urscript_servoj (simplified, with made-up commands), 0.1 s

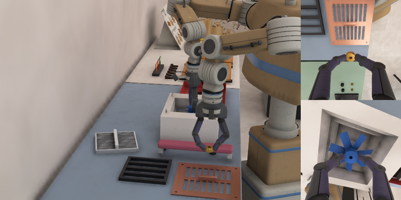R joints 101 26 -115 126 -68 -5 -73, 292 -201 899, 0 0 -100, -17 -99 0, 30, tips 0 -24 146, 0 23 146. L joints 109 32 -117 98 -71 13 131, 412 272 954, 0 0 -100, -92 39 0, 17, tips 0 16 145, 0 -17 145. Torso joints 534. Base. Camera 923 1463 1576, -25 -91 -35, -96 26 0
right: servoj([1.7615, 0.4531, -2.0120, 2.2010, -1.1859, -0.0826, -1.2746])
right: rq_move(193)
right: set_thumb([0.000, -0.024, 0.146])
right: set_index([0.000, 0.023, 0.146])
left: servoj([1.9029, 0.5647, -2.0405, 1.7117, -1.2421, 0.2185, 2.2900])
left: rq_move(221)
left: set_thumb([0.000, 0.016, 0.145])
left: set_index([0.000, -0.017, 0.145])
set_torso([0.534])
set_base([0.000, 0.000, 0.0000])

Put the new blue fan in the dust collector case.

right: servoj([1.7332, 0.4500, -2.0253, 2.1831, -1.1763, -0.1111, -1.2913])
right: rq_move(224)
right: set_thumb([0.000, -0.003, 0.138])
right: set_index([0.000, -0.007, 0.133])
left: rq_move(251)
left: set_thumb([0.000, -0.016, 0.125])
left: set_index([0.000, 0.030, 0.110])
set_base([0.000, 0.000, 0.0001])
